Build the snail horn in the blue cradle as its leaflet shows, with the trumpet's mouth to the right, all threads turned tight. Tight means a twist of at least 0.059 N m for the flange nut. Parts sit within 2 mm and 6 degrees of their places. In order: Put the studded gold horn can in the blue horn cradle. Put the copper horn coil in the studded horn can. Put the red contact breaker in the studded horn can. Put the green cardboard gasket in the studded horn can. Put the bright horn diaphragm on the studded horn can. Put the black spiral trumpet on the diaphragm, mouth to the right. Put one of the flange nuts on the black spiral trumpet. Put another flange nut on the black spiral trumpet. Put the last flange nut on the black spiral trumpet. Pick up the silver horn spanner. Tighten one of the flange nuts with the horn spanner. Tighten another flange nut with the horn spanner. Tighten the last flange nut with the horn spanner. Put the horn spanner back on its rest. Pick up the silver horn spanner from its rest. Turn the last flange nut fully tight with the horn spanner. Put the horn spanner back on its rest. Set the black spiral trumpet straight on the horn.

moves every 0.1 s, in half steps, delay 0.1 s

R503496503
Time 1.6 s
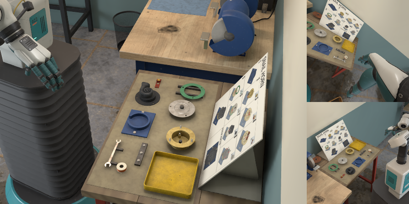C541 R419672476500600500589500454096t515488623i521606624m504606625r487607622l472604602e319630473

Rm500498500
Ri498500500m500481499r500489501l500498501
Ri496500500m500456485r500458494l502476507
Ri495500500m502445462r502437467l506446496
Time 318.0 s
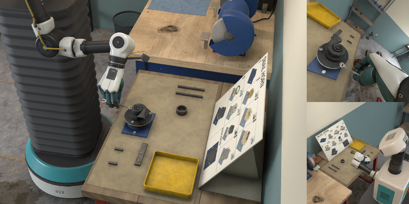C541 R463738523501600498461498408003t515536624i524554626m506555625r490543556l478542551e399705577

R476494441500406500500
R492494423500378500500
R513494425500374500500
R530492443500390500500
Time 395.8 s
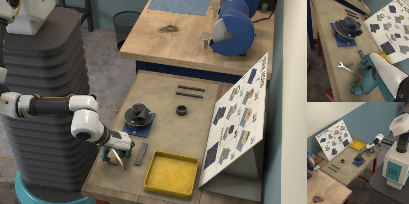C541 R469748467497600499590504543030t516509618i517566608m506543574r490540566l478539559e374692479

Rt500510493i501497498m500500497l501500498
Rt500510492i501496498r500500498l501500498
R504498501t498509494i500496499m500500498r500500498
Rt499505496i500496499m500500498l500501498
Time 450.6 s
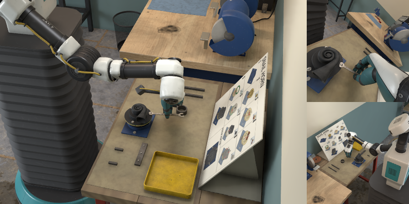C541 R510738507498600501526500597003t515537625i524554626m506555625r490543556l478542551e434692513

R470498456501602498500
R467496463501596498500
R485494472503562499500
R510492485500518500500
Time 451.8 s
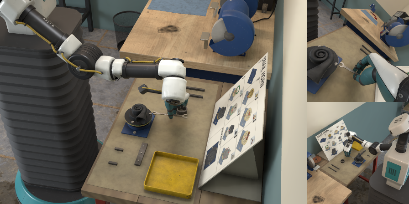C541 R514738510498600501511499599003t515537625i524554626m506555625r490543556l478542551e444682516

R492494520500470500500
hold
hold
hold
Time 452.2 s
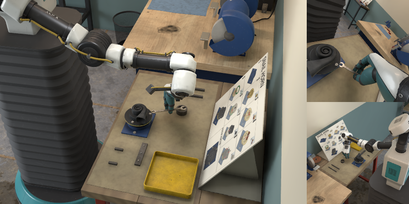C541 R513738515498600501484499599003t515537625i524554626m506555625r490543556l478542551e450675520

R497496501500500500500
R496498500501498498500
R492500499
R488500497500498500500
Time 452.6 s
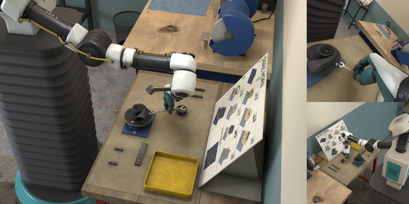C541 R513738515498600501484499599003t515537625i524554626m506555625r490543556l478542551e450676520

R484500496
R486496492500506500500
R489498478500536500500
R495496464500568500500
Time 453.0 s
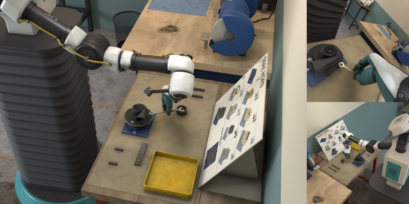C541 R511738513498600501484498599003t515537625i524554626m506555625r490543556l478542551e448678519

R493498452500590500500
R487496452500596500500
R477496454501598498500
R472496458501596498500t502512496i498492497
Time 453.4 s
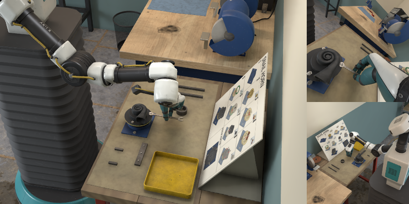C541 R510738505499600501534499594003t515537625i524554626m506555625r490543556l478542551e434692513

R465498464501598498500
R465498469501592498500
R482496475501558498500
R509494484500514500500
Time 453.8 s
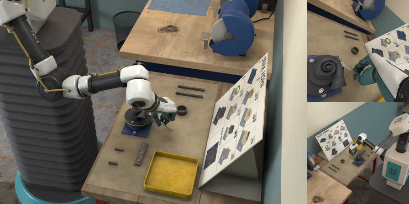C541 R504738497500600502583499556003t515537625i524554626m506555625r490543556l478542551e413704509

R535492505499462502500
R549494528499422502500
R548494547500402500500
R537494558501398498500
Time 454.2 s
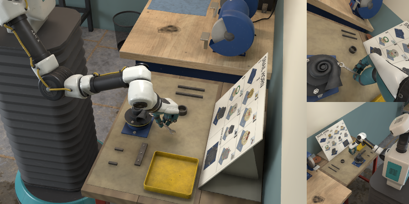C541 R508738497499600502575499566003t515536625i524554626m506555625r490543556l478542551e421700509

R523494561501404498500
R508492559498410499500
R495494554498420499500
R492494536500446500500
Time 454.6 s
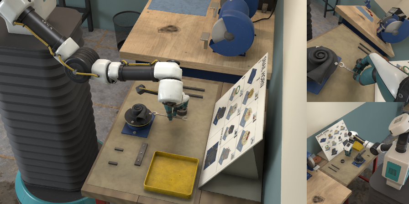C541 R514738508499600502520498598003t515536625i524554626m506555625r490543556l478542551e442685515

hold
R497496503
hold
hold
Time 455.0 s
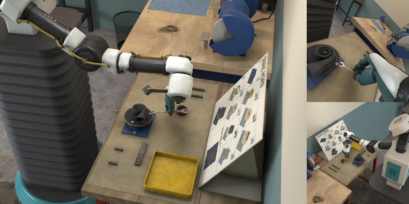C541 R513738512498600502497498600003t515536625i524554626m506555625r490543556l478542551e447679518

R493498501498500499500
R488500502499498497500
R483502500
R481500493501504498500
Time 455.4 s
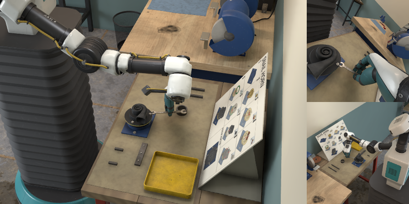C541 R513738512499600501496498600003t515536625i524554626m506555625r490543556l478542551e446680518

R486498477500536500500
R490496459500572500500
R487496452500598500500
R479496451500602500500
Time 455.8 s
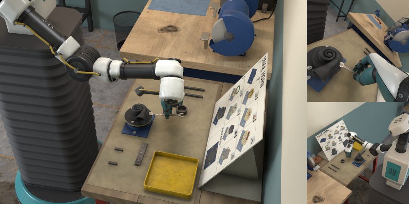C541 R510738508500600501517499599003t515536625i524554626m506555625r490543556l478542551e438689514

R468498457500604500500
R467496463501596498500
R484496474501564498500
R510492485501518498500
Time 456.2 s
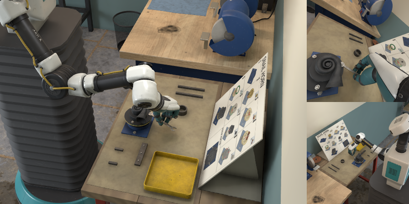C541 R505738498501600501578499563003t515536625i524554626m506555625r490543556l478542551e415704509

R533494509500464500500t500512496
R543494532499424502500
R540494551500404500500
R529492557500404500500
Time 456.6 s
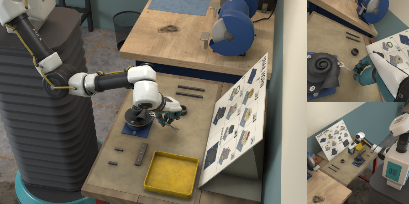C541 R511738500500600502559499581003t514536625i524554626m506555625r490543556l478542551e430694511

R516494562500408500500
R501494561498412499500
R491494555499416497500
R487494538500440500500
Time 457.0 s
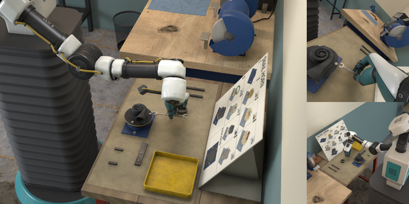C541 R514738510499600502511498599003t514536625i524554626m506555625r490543556l478542551e444682516

R492494520500468500500
hold
hold
hold
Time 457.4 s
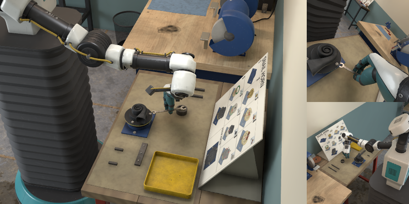C541 R513738515499600502483498599003t514536625i524554626m506555625r490543556l478542551e450675520

R497496501500506500500
R496498500500508500500
R492500499500508500500
R488500497t502512496m500495497
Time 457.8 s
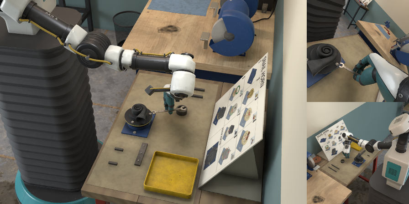C541 R513738514499600502486498599003t514536625i524554626m506555625r490543556l478542551e449677520

R484500498
R485498494498506499500
R489498480500534500500
R497498464500568500500
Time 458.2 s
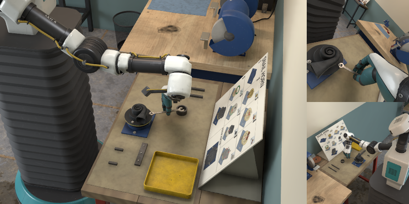C541 R511738513499600502488498599003t514536625i524554626m506555625r490543556l478542551e446681519

R493498452500590500500
R487496452500594500500
R480496453501596498500
R473496459501596498500
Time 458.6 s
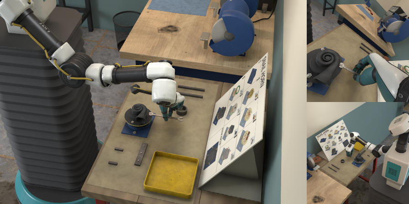C541 R509738504500600501544499590003t514536625i524554626m506555625r490543556l478542551e427697511

R465498464501596498500
R464496471500590500500
R482496475500558500500
R508494486500514500500
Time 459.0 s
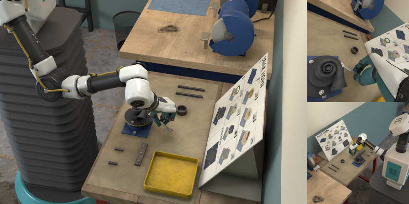C541 R504738498501600501584499555003t514536625i524554626m506555625r490543556l478542551e413705510

R535494505498460499500
R549494528498418499500
R549494550500396500500
R537494563500394500500
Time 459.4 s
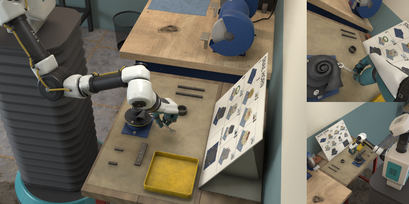C541 R508738497501600501576499565003t515536625i524554626m506555625r490543556l478542551e420701509

R521494565500400500500
R505492562500408500500
R495492550500424500500
R492494531500454500500
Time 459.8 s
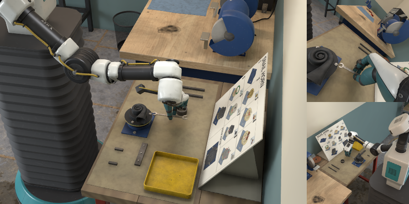C541 R514738509499600502519498598003t515536625i524554626m506555625r490543556l478542551e441686515

hold
hold
hold
R497496501499500502500
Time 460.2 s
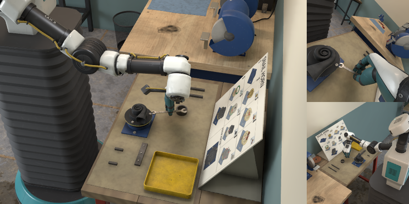C541 R513738512499600502499498600003t515536625i524554626m506555625r490543556l478542551e446681518

R497498503499498504500
R494500504
R490500503497498501500
R484500498t503512496
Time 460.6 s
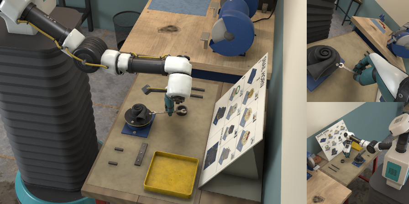C541 R513738512497600501498499600003t515536625i524554626m506555625r490543556l478542551e447680518

R481498493500506500500
R486498477500538500500
R492498460500574500500
R488498450500596500500
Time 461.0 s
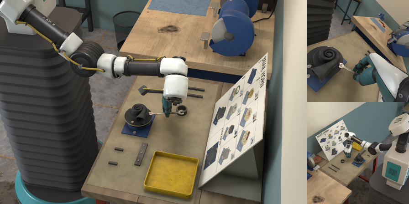C541 R510738510497600501505499600003t515536625i524553626m506555625r490543556l478542551e442685517

R479496451502602501500
R470496456501604498500
R466496462501598498500
R484494474501562498500
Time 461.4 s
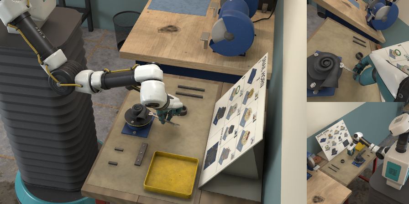C541 R507738501498600502564500577003t515536625i524554626m506555625r490543556l478542551e423699510

R508492486500518500500
R535492510500464500500
R545496533499424502500
R542496551500404500500
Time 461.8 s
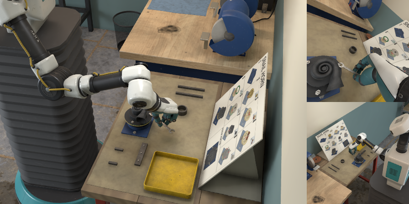C541 R507738497499600503578499563003t516536625i524554626m506555625r490543556l478542551e419701509

R528494559498402499500
R514494562498408499500t501512496m500496498
R502492559498412499500
R491492555500418500500
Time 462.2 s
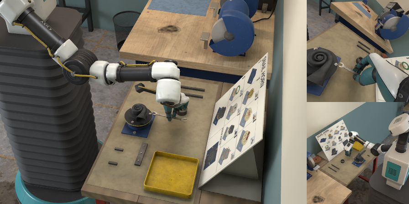C541 R514738507497600501527500596003t515536625i524554626m506555625r490543556l478542551e440687515

R487494538500440500500
R492494520
R495496507500492500500
hold
